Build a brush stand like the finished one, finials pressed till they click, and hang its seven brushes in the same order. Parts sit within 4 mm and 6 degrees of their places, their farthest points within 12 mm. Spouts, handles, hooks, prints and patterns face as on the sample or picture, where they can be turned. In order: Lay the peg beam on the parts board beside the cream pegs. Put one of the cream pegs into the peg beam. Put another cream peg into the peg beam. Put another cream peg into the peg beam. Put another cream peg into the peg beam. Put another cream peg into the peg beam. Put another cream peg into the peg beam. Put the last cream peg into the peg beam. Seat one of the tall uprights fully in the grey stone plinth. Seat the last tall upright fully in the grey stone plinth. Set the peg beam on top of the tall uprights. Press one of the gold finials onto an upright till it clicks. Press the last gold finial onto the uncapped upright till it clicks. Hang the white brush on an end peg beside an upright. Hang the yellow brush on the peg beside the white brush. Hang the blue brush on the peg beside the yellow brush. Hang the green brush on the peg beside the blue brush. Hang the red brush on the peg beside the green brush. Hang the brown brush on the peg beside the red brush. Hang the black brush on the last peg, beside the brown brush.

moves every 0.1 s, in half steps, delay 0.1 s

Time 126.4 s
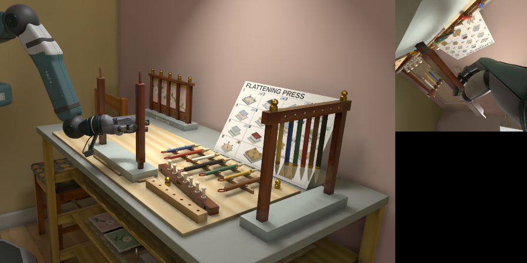C516 R461574517561476424578500562016t513531624i524561625m505562625e367503549

R498504500500500500500t499499500i500501500m501501500
R500502500t499497500i500503500m501503500
Rt499495500i500505500m501505500
Rt501492500i500510500m501509500
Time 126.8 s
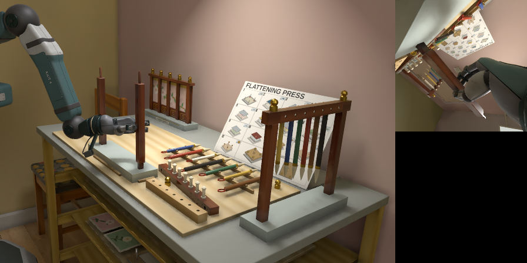C516 R461574517561476424578500562020t512529624i524563625m506563625e367503549

Rt502493500i500507500m500507500
Rt503497500
hold
R498500502
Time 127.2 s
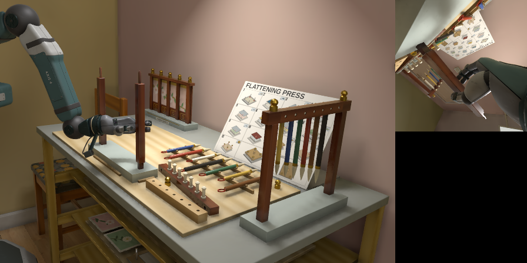C516 R461574517561476424578500562035t514522624i524572625m507572625e367503549

R489500513500498500500
R477498526500496500500
R470498537500496500500
R470500539500494500500
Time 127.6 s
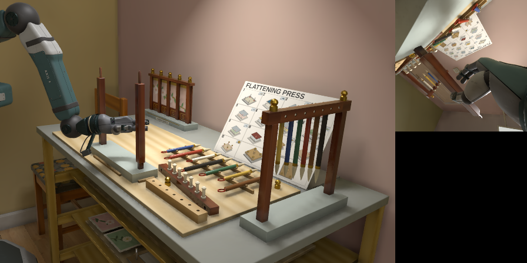C516 R458574520562477425577500563035t515522624i524572625m507572625e367502550

R477500530
R486500517
R493500507
R498500502500500500500
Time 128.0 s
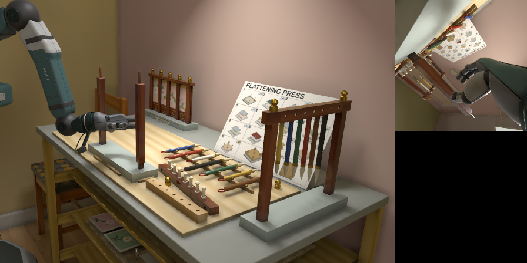C516 R454574526564477427576500565035t515522624i524572625m507572625e367499552

R500500500
R500500500
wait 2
Rt500499501i499502501m500499500
Rt500492502i498510503m499492496
Rt500480502i496521502m498478479
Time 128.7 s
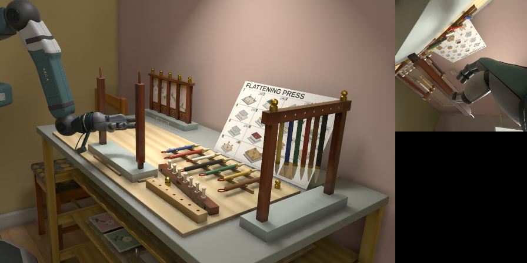C516 R454574526564477427576501566036t515521625i524573626m507571625e367499552

Rt500472499i495528498m499473459
Rt501474497i495523496m501481460
Ri495513497
Rm501500488
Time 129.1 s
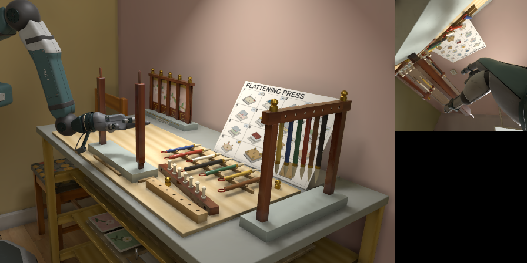C516 R454574526564477427576501566066t515492624i518603625m506543583e367499552

Rt500498499m500501494
hold
R500494500504500500500
R500486500510498503500
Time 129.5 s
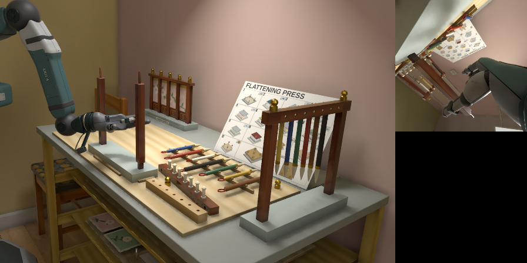C516 R454574526564477427576500566070t516488623i515604624m506544575e367499552

R502472498521498508500
R502456498535496514500
R502440496549498517500t500518502i500487501
R504430496556500518500
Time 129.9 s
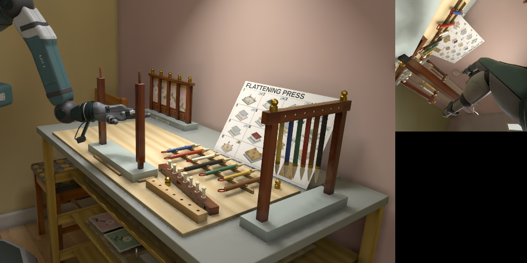C516 R454568526566495425575493566070t516489623i515603625m506544574e362491553

R507426495558504518500t500515501i500488500
R507428495558506520500t500511500i500490500
R507428493560510520500t500512500i500489500
R509428493560512520500t500513500i500489500
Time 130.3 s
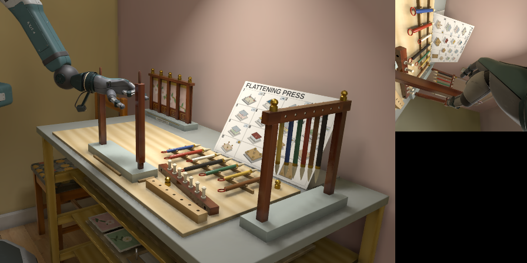C516 R455555525562535430578477558041t516509625i515586626m506544574e348473555

R509430493558516518500t500511500i500489500
R509432493556518518500t500509500i500488500
R511434489556522518500t500508500i500488500
R512438485556526520500t500509500i500494500
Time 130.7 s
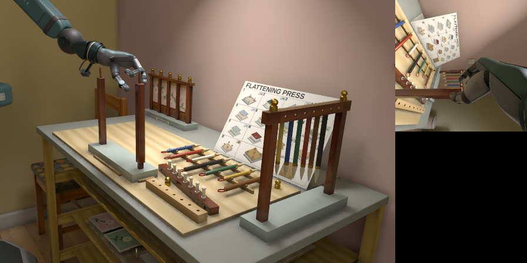C516 R457541524548568445588468536020t515522625i516571626m506543574e336463556

R512442479554528520500t500504500i500495500
R512446477553532517500t500500499
R515450475551534517500t500504498i500492498m500500499
R515456473549536517500t500501500i500498500m501500500
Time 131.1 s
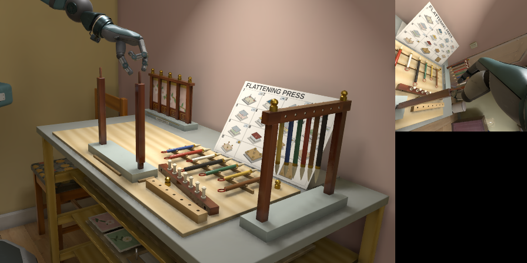C516 R459530520528591468596472504012t516527624i516565626m506543574e335462555

R513464473543534516500t500505500i500495499m500500499
R508474477537532514500t500508498i501493498m500500497
R506492481527526511500t499500500i499502500m500500501
R505512486517516508500i499505501
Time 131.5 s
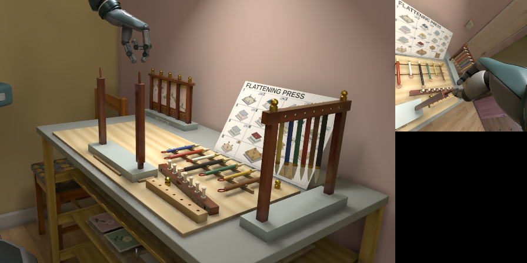C516 R460523517513599492596485475002t516534623i516558624m506544572e340467552

R503520492508508505500m500500502
R500518498t500498501
R498512500
hold
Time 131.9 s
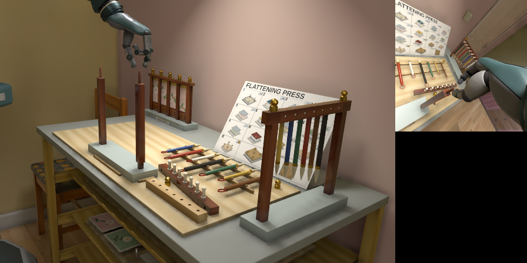C516 R461527515510599497595490469009t515529624i515563625m506543575e344470550

R500504500500500500500
hold
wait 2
R502506500
R502514500
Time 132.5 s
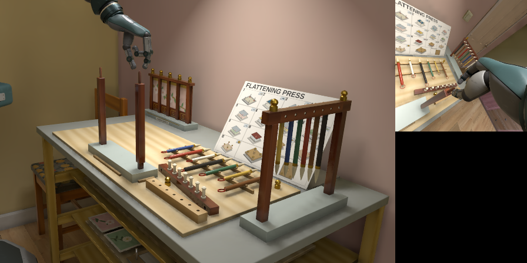C516 R461528515510599497595490469009t515529625i515564625m506543575e344470550

R502524500
R500532500t500506500i500495500
R500536500
R500534500t500506500i501494500
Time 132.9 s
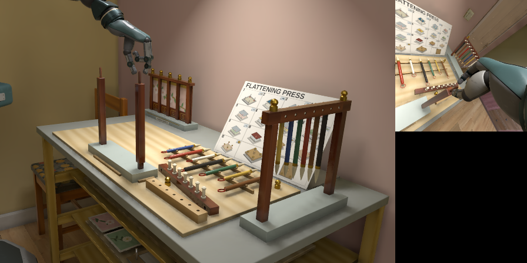C516 R461532515510599497595490469008t515530625i515563626m506543574e344471550

R500520500t500506500i501494500
Rt500505500i501495500
Rt500501500i501494500
Rt500504498i500496498
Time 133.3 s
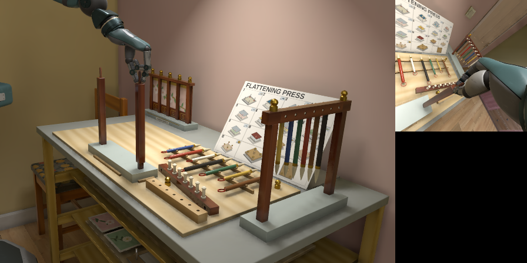C516 R461537516510599497595490469000t515537625i516557626m506543574e345471550

Rt501508497i501492497m500500498
R498502500t502513495i502490495m500500497
R500506498t501512496m500500497
R500512498i502489496m500500497
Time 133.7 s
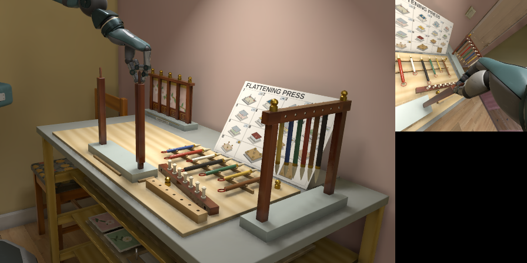C516 R461537515510599497595490469000t515538624i516555626m506544573e345471550

R502516498m500500497
R502522500500500500500t501510497m500500497
R502528500
R502532500t503508498m500500497
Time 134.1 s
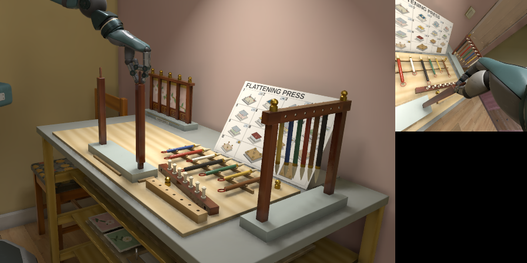C516 R461538515511599496594489469000t514540623i517556626m506544569e345472549

R502538498
R504542498t502508498m500500497
R504546498
R504550498m500500497
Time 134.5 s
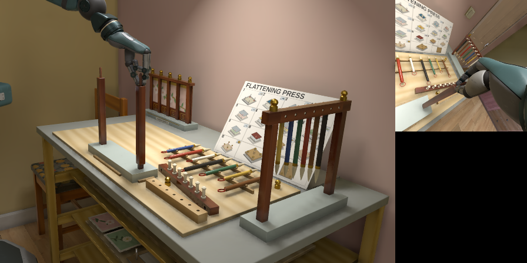C516 R461539515511599496594488469000t512543622i517556626m506544566e346472549

R502552500
R500552500
Rm500501499
R502546500
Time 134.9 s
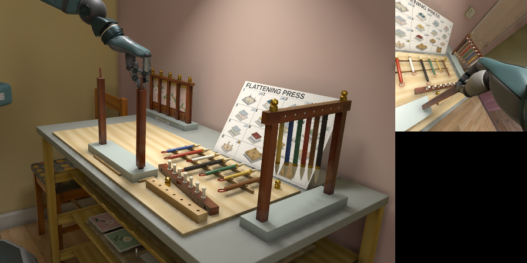C516 R462541515513599496594487469000t512545622i517553625m506544563e346473549

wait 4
R500546498
R500550498
R498556500
R498558500
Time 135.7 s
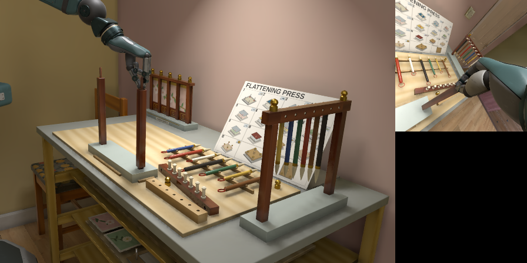C516 R462541515513599496594486469000t512545622i517553625m506545563e346473549

hold
hold
R499524506502498504500
R497500514500498500500
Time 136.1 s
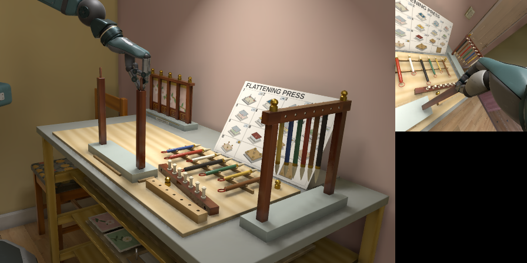C516 R462542515513599496594486469000t512545622i517553625m506545563e346472549

R499494512
hold
R500496500t504501499i500497498m500500502
R500498498t503492501i499506500m500499507
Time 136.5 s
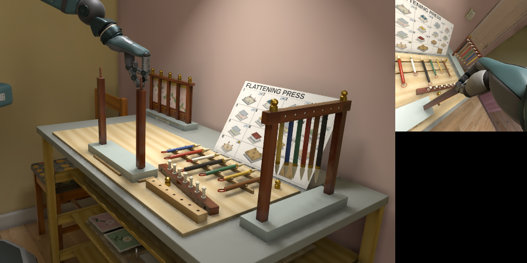C516 R461541517514599496594486470000t512543623i517552625m506545563e344471550

R500498500t503487502i498512501
Rt502487501m500499508
hold
hold
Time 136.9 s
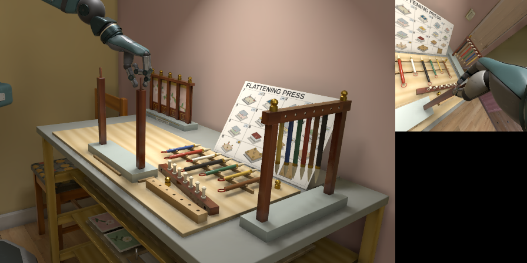C516 R461541517513599496594486470007t515531624i516563625m507543571e344471550

R503502492500500502500t500499500m500500502
R503504486502502504500
R506504482502502504500
R506504484502502504500
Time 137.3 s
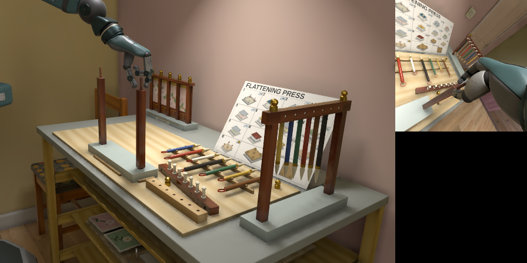C516 R462541515512599496594488469010t515529624i515564626m507543574e345472550

R503502490
hold
hold
Rt500504500i500494500
hold
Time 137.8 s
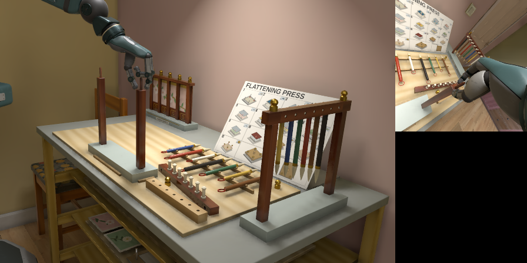C516 R462541514510599497594489468010t515529624i515564626m507543574e347473548

Ri501494500
Rt500503501i501494500
Rt500503501i501494500
Rt500504500
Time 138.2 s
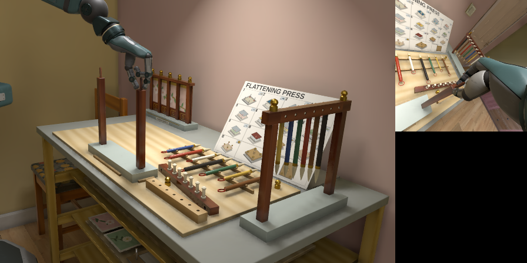C516 R462541514510599497594489468003t515533624i516558626m507543574e347473548

Rt500502499
Rt500506498i501493497m500500499
Rt501510497i502489496m500500497
Rt501511497
Rm500500497
Rm500500497
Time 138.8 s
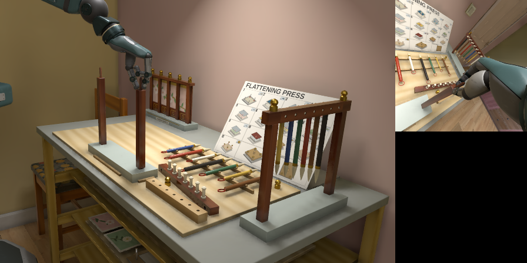C516 R462541514510599497594489468001t515533625i517555626m507543572e347473548

Rm500500497
Rm500500497
hold
Rm500500497
hold
Rm500500497
hold
R500500500500500500500
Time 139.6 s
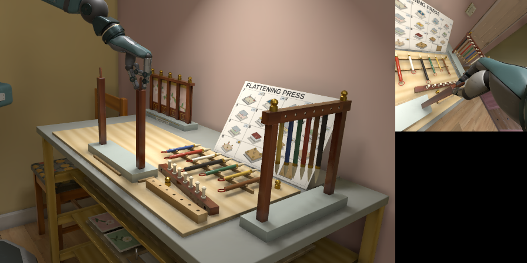C516 R462541514510599497594490468001t515533625i517555626m507543565e347473548

R502500502502500504500m500501498
R502500504503500510500
R503500506505498513500
R503500506503498512500
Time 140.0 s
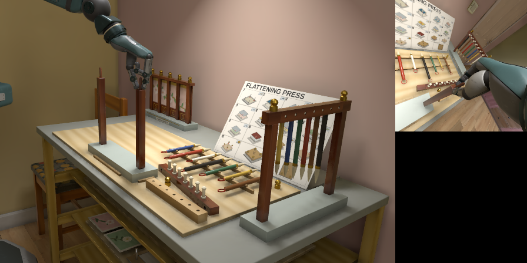C516 R462541514505600498595495468001t515533625i517554626m507544563e348475548

R502504504t502512497i501491497m500501500
R500510502502500502500t501510497i501490497
R498516502
R498524500
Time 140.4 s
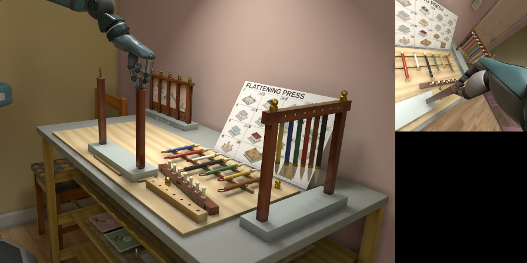C516 R462541515501600500595499469000t515535624i517553626m507545563e350477548

R498530500
R500536498
R500542498
R500546498
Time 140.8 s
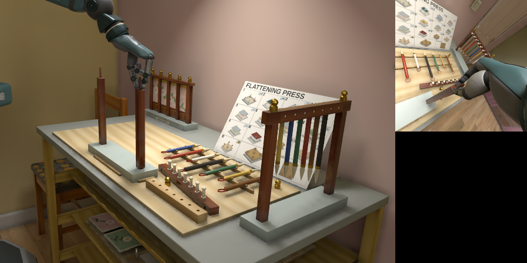C516 R462542515502600499595498469000t515535624i517552626m507545563e350477548

R500542498
hold
hold
R502518498500500502500
R502500498500500500500
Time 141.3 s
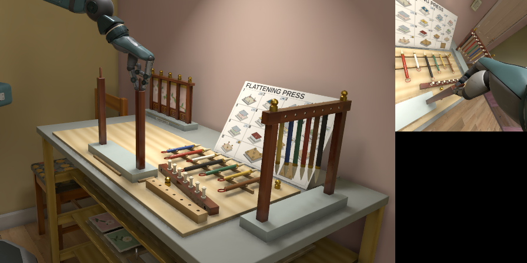C516 R462542515502600499595498469000t515535624i517552626m507545563e350477548

R502494498
Rt501508498i501493498
R498494498t500503499i500497499
R500494498t500499500i500501500
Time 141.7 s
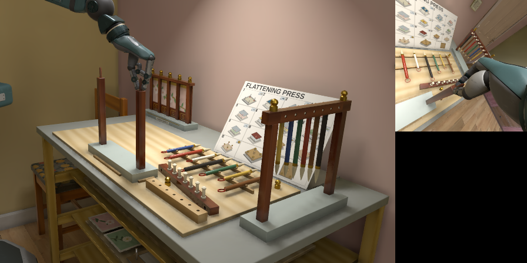C516 R463542515502600500595498469000t515535624i517553626m507545563e350476548

R500494500t500497500i500503500
Rt500495500i500504500
Rt500492500i498514500m500498503
Rt501496500i499510499m500499504
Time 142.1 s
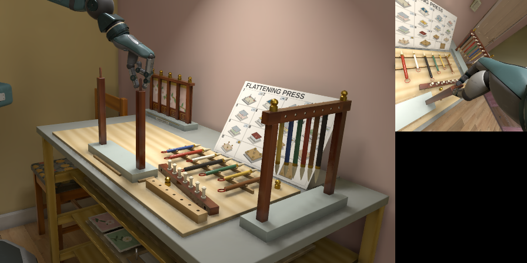C516 R463541515503600499595497469005t514531625i516556626m507545563e350476548

Rt501499500i499506499m500500506
Rm500500504
R500496500t500501500m500498505
R500486500t500501500m500498504
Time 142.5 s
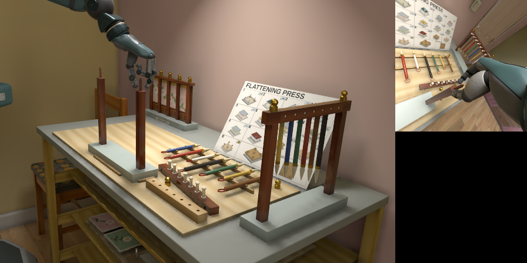C516 R463541515503600499595497469011t515528625i515565625m507544569e350476548

R500472500
R500456500m499500502
R498450500
R498456500m500501502
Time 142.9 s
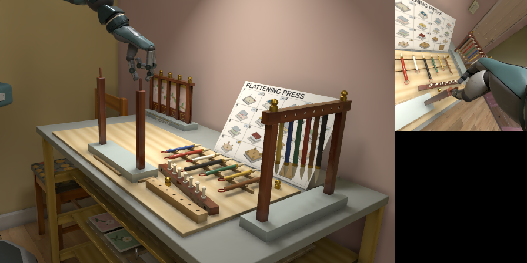C516 R463534515503600499595497469010t515529625i515565625m506542572e349475548

R500470500
R500480498m500501501
R500490500
R500494500
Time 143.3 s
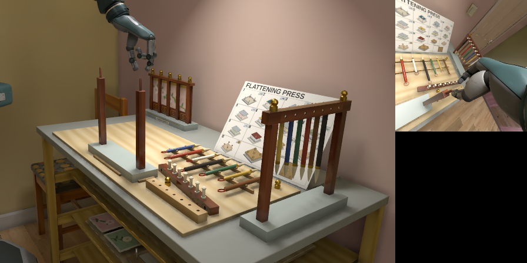C516 R462529515502600499595497469010t515529625i515565625m506543574e348475548

hold
hold
hold
Rt500497501i500504502m500500503
Rt500486502i500516503m499501516
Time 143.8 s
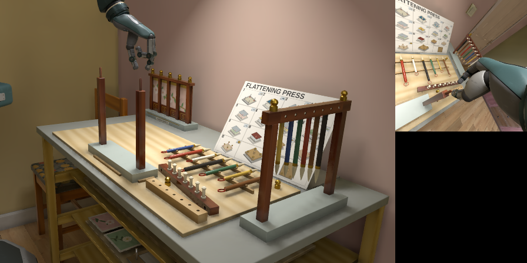C516 R463528515503600499595497469010t515529625i515565625m506543574e348475548

Rt500472501i502528501m498518538
Rt500468498i506530498m499548546
Rt500472497i505524497m499559533
Ri506514497m502539514
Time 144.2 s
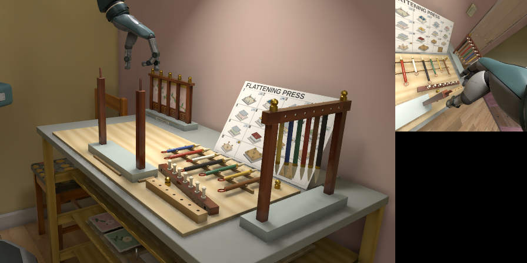C516 R463528515503600499595497469069t515500625i519596626m504572620e348475548

Ri504507498m502522500
Rm502509499
Ri501501500
hold
